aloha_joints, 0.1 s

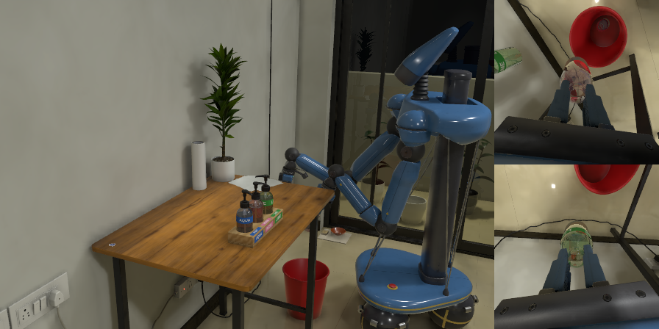R joints -8 33 87 0 -112 7, 629 -142 585, 15 2 -99, 0 100 2, 23. L joints -26 6 128 -1 -111 59, 454 37 592, 36 -15 -92, -49 81 -32, 23. Torso joints 297. Base. Camera 413 2251 1500, 16 -94 -30, -98 -17 1
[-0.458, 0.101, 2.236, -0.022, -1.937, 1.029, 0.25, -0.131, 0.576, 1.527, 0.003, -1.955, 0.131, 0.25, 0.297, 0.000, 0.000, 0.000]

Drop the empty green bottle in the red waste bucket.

[-0.458, 0.111, 2.243, -0.022, -1.955, 1.028, 0.00, -0.131, 0.582, 1.534, 0.003, -1.967, 0.131, 0.00, 0.273, 0.000, 0.000, 0.000]
